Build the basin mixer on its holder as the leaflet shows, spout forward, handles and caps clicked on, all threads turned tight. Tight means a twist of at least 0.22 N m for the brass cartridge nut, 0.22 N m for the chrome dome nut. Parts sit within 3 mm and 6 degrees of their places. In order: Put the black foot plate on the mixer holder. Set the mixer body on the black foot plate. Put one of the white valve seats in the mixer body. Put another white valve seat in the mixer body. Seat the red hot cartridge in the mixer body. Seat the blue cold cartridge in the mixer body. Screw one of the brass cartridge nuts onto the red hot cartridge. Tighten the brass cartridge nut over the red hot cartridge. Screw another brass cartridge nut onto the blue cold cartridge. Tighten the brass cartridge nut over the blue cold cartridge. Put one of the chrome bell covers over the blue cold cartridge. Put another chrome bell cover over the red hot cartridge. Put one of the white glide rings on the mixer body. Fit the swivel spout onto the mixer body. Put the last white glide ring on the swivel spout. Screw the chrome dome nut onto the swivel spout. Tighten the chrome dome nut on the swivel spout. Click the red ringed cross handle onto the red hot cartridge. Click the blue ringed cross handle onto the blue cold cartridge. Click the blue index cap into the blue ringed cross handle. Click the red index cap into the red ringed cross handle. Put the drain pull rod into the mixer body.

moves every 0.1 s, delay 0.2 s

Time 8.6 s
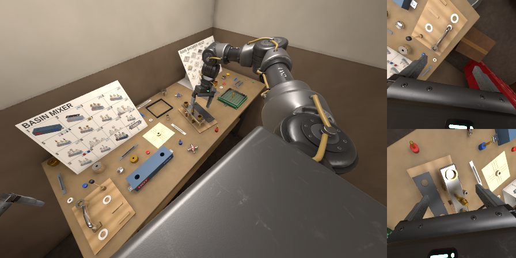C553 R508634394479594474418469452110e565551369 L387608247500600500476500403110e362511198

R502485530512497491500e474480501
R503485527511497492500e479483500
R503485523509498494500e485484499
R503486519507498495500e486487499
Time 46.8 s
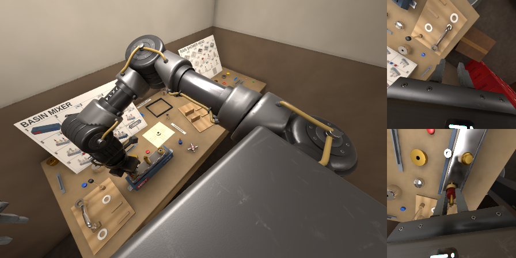C553 R435639295500600500598500482020e473542335 L387607247500600500476500403031e361515197

R500501500500500500511
hold
hold
hold
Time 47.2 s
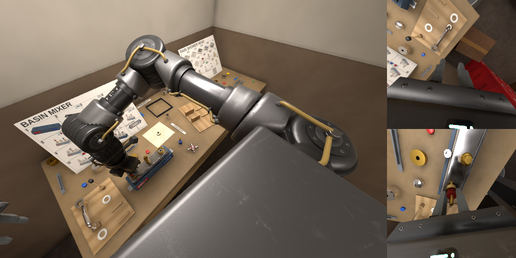C553 R435639296500600500598500482029e473542335 L387607247500600500476500403031e361515197

R500496500
R500488500
R501474501
R502459501
R506458506500502500504
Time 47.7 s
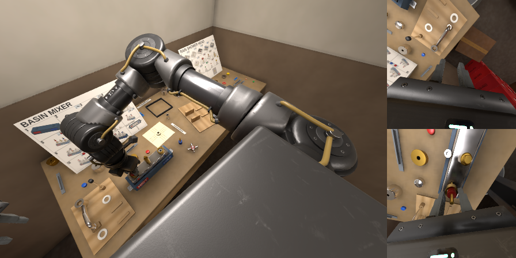C553 R435637295500600500598500482031e473541335 L387607247500600500476500403031e361515197

R514470515500504500500
R523489526500507500500e525490523
R530505534500510500500e530500529
R534514538500511499500e533508532
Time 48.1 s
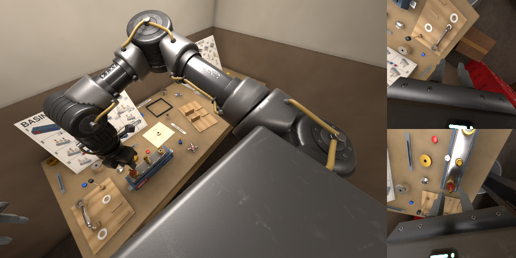C553 R438623298500600500598501479035e478531339 L387607247500600500476500403031e361515197

R536517539500512499500e537513534
R536517539500512500500e539512531
R536518539500511500500e541512529
R535517538500511500500e542511526
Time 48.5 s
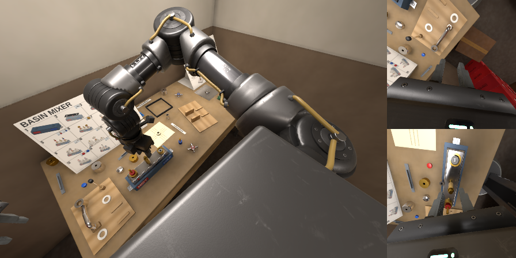C553 R450626313500600500594500465035e491533351 L387606247500600500476500403031e361515197

R535516539500511500500
R536517539500511500500
R536517539500512499500
R533517537500511499500
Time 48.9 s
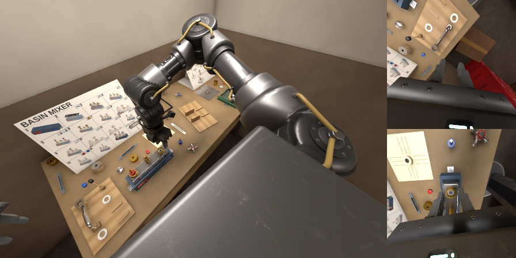C553 R465633329500600500587500451035e508538362 L387607247500600500476500403031e361515197

R530516533500510500500 L500500500
R522517524500507500500
R512519513501504500500e511509503
R504516504e501507501
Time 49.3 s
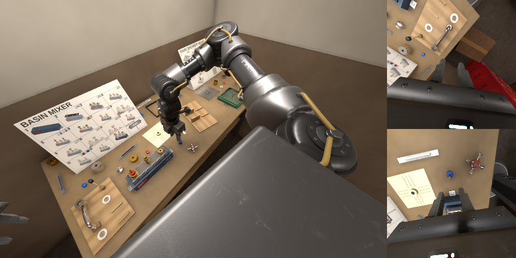C553 R478640343500600499578500438035e526544368 L387607247500600500476500403031e361515197

R500508501
hold
hold
hold
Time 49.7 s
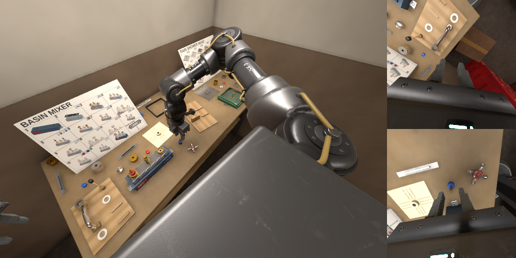C553 R481646347500600500576500435035e529547369 L387607247500600500476500403031e361515197

R500507499
R499515499
R499525500
R499529501
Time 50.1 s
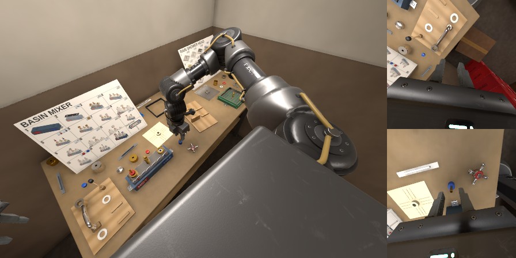C553 R481647347500600500576500435035e528547369 L387607247500600500476500403031e361515197

R501525500
R501516500
R501507499
R500502499
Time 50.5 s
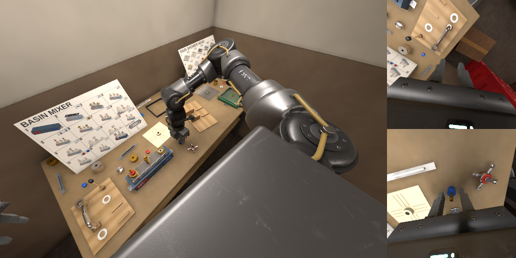C553 R481657347500600500576500435035e527555369 L387607247500600500476500403031e361515197

R499500500
hold
hold
R500500500500500500479
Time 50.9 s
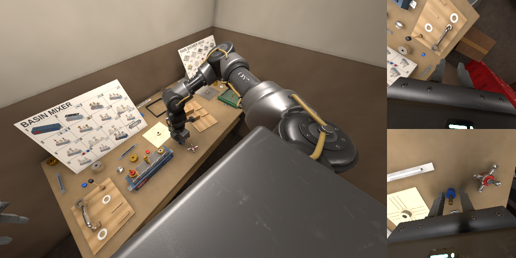C553 R481659347500600500576500435035e527557369 L387607247500600500476500403031e361515197

hold
hold
hold
hold
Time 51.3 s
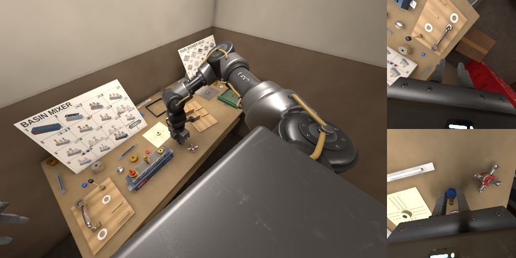C553 R481660347500600500576500435021e527557369 L387607247500600500476500403031e361515197

hold
R500495500500500500490
R500488500500500500490
R497477497500498500490
R492468490500494500500
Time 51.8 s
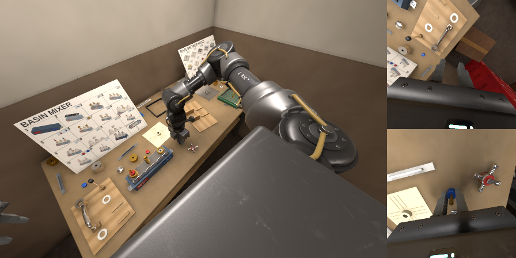C553 R481658347500600500576500435020e527556369 L387607247500600500476500403031e361515197

R485464483500489500500e482472495
R479465476500485500500
R475467473500483499500
R474469472500482499500
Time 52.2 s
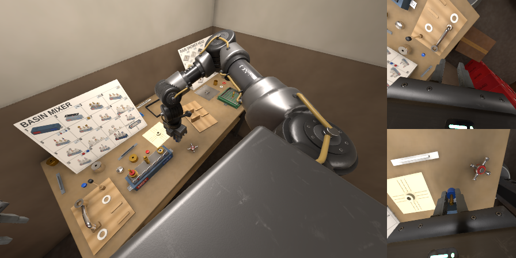C553 R477646342500600501583501444019e524548368 L387606247500600500476500403031e361515197

R474469472499482500500
R476469473499482500500
R477473475500484500500
R482482480500487500500
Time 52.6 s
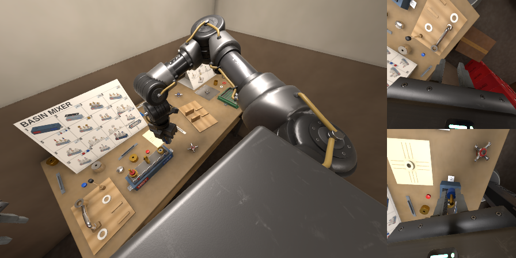C553 R467633331500600500594500466019e512538364 L387606247500600500476500403031e361515197

R488494487500492500500e485493491
R494507495500496500500e491502496
R499511499
R501507500
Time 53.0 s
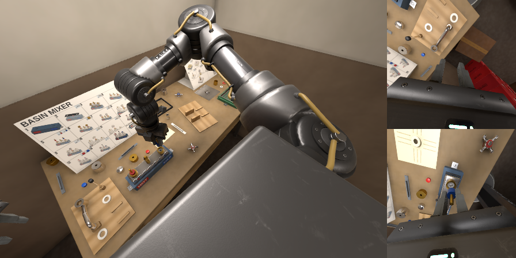C553 R460627324500600500598500481019e504532359 L387607247500600500476500403031e361515197

hold
hold
R500509499
R500517499
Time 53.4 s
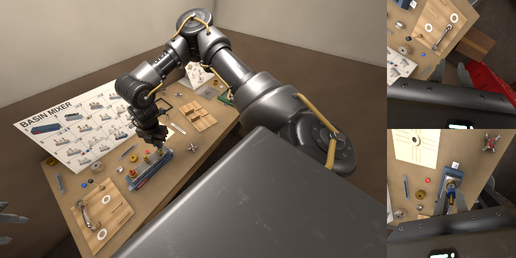C553 R460630324500600501598500482019e502534358 L387606247500600500476500403031e361515197

R500517500
R499511501
R500507500
R500505499
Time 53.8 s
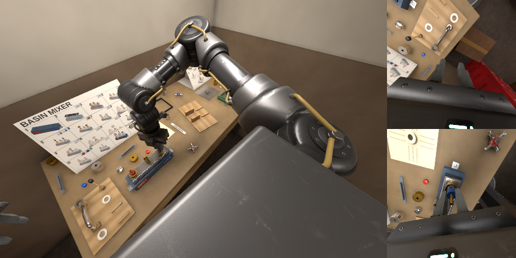C553 R460635324500600500598500482019e501538358 L387606247500600500476500403031e361515197

R501504500
R500505500
R500505500
R500505500
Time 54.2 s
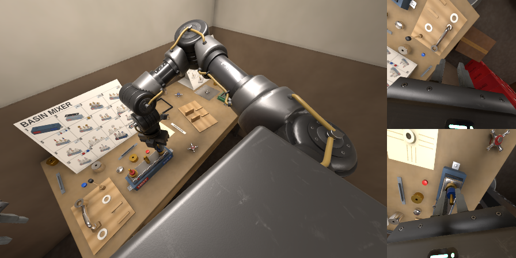C553 R460637324500600501598500482019e501540358 L387606247500600500476500403031e361515197

hold
hold
hold
R500501500500500500512
hold
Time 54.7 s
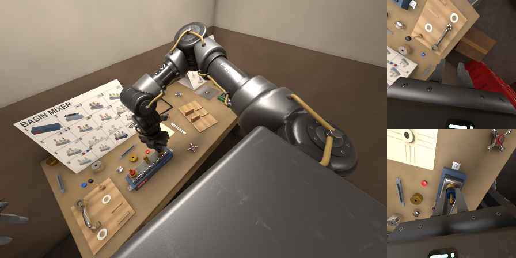C553 R460639324500600501598500482019e500542358 L387606247500600500476500403031e361515197

hold
hold
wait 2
R501495500
R501485500
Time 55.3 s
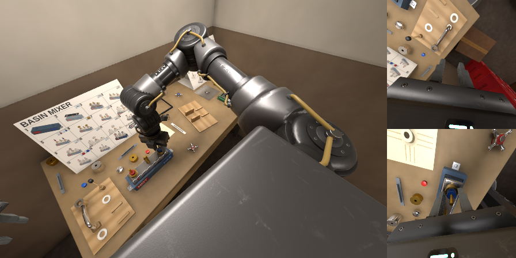C553 R460639324500600501598500482031e500542358 L387606247500600500476500403031e361515197

R500472500500499500500
R499460500500498500500e506467497
R495462499500492500523
R490475499500482500500
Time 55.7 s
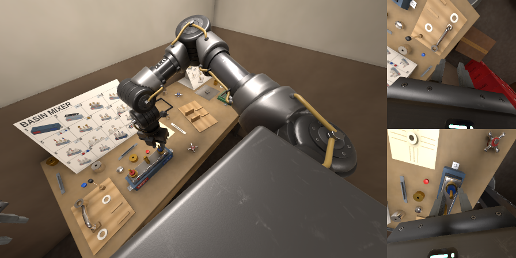C553 R460631324500600501598500483031e501538358 L387606247500600500476500403031e361515197

R484492499499472500500
R479502500500465500500
R478507499500462500500
R477507498500460500500e481499488
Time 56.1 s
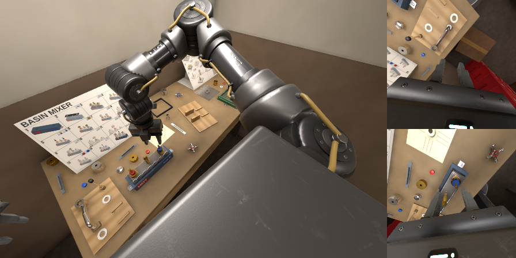C553 R455623324500600500599500511053e501529356 L387607247500600500476500403031e361515197

R478507498500460500500e481499487
R478507499500459500500e482499487
R478508499500459500500e483499487
R477507499500460501500
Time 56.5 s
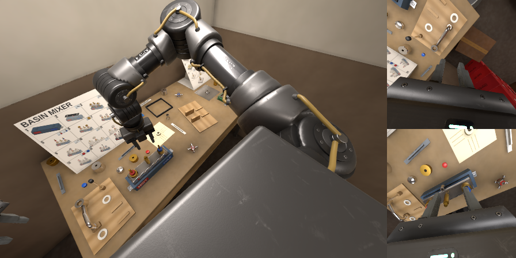C553 R446626323500600500579500562054e493529352 L387607247500600500476500403031e361515197

R478507498500460501500
R478507498500460500500
R478507499500460500500
R478507499500460500500
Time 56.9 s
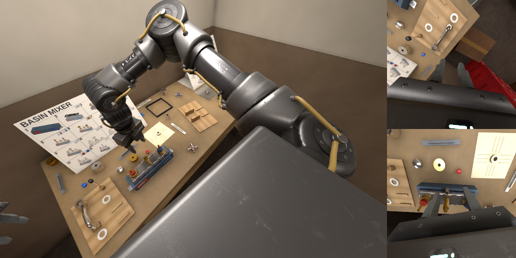C553 R437629322500600500534500594054e486529346 L387607247500600500476500403031e361515197

R478507498500460501500
R478508499500460501500
R480514499500463500500
R483526499500470500500
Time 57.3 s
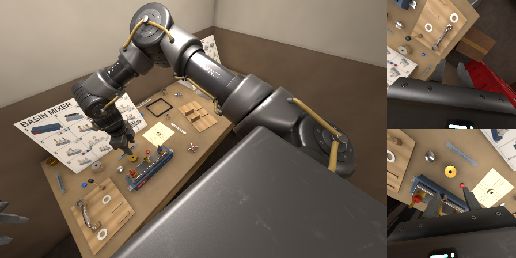C553 R428632321500600500478500598054e479530339 L387607247500600500476500403031e361515197

R489532499500480500500e488529494
R495530500500490501500e495533502
R499521500e499525504
R501510500e499513501
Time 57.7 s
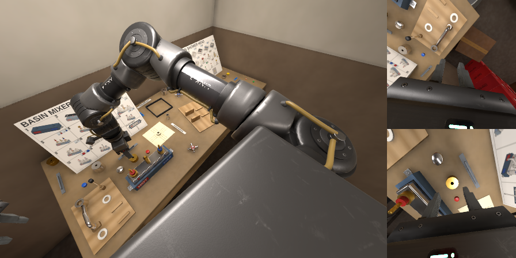C553 R422642321501600500444500583054e473536334 L387607247500600500476500403031e361515197

R501502500e500505501
Re500500500
R499500500500500500500
R500500500
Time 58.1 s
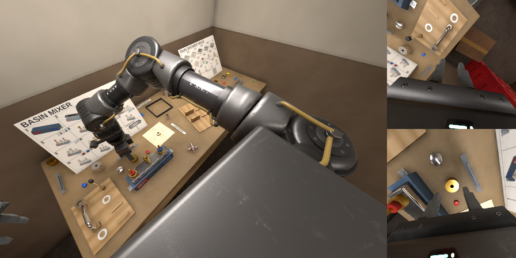C553 R422647321500600500443500582054e472543335 L387607247500600500476500403031e361515197

R500501500
R500507500
R499516500
R499526501e498527501
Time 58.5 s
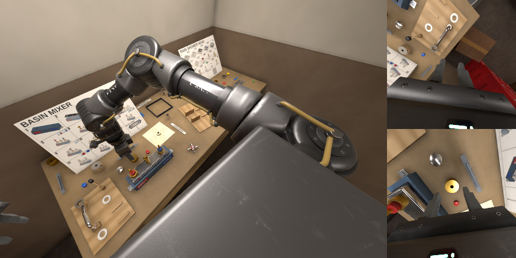C553 R422647321500600500443500582054e472543334 L387607247500600500476500403031e361515197

R500533501e500534500
R501528501
R501518500
R500508499
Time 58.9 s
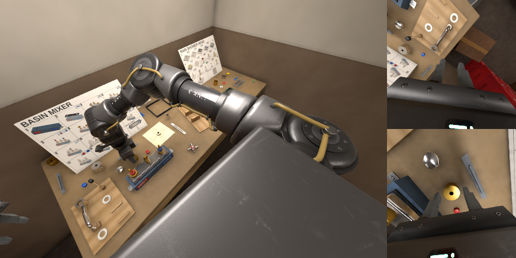C553 R422657321500600500443500582054e472552334 L387607247500600500476500403031e361515197

hold
R500500500
hold
hold
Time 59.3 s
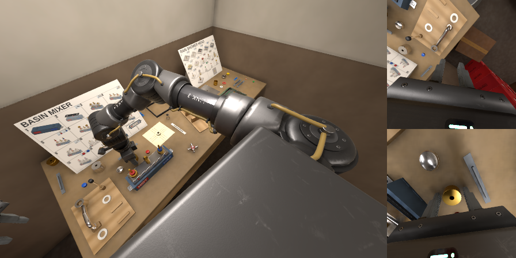C553 R421661321500600500443500582054e471556333 L387607247500600500476500403031e361515197

hold
R500500500500500500479
hold
hold
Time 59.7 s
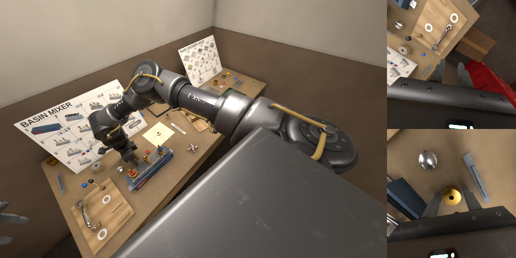C553 R421661321500600500443500582054e471556333 L387607247500600500476500403031e361515197

hold
R501498500500500500490
R501490500500500500490
R500479499500499500500
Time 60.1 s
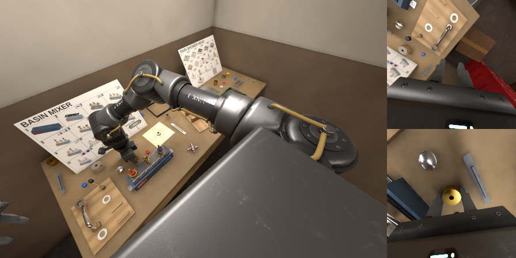C553 R421661321500600500443500582040e471556333 L387607247500600500476500403031e361515197

R501462496500493500500
R504451493500486500500
R508453487500475500500
R510463481500466499500
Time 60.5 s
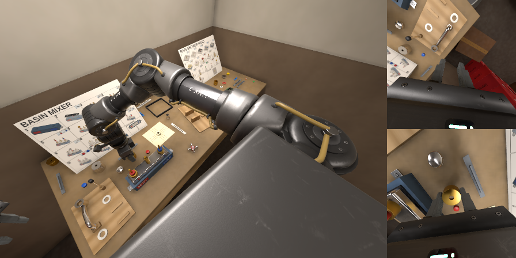C553 R422650320500600500438500579040e472550335 L387607247500600500476500403031e361515197

R511473479500461499500
R511477479500460500500
R512480479500460500500
R512480479499460500500
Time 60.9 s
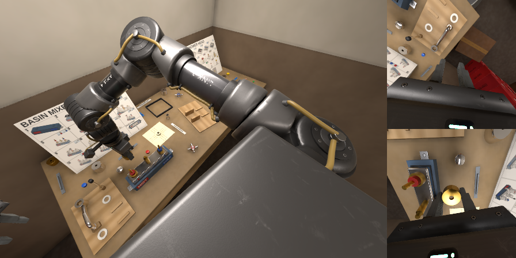C553 R426636313500600500409500542040e474534334 L387607247500600500476500403031e361515197

R512481479499459499500
R511481479500460499500
R511481479500459500500
R511481479500461500500
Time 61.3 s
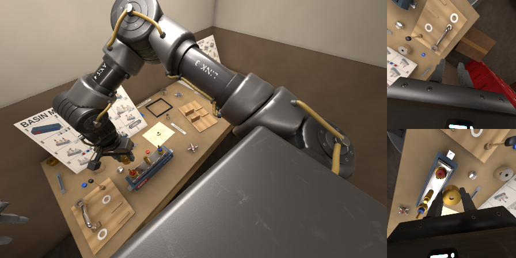C553 R430628305500600500401500486040e475524331 L387607247500600500476500403031e361515197

R510484482500465500500
R509490485500471499500
R506502491500482499500
R502511496500492500500e495504496
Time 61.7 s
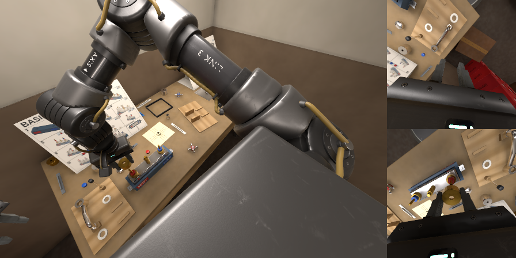C553 R435621297500600500421500439040e475514327 L387607247500600500476500403031e361515197

R500511499
hold
hold
R501500500500500500500
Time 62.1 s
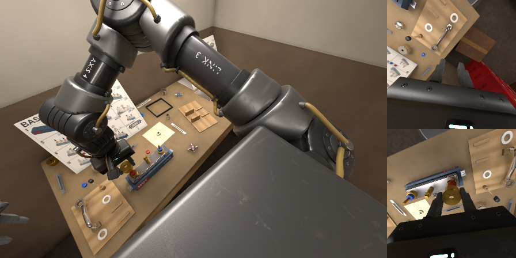C553 R436624295500600500429500430040e474515325 L387607247500600500476500403031e361515197

hold
R500504501
R499512501
R499521501
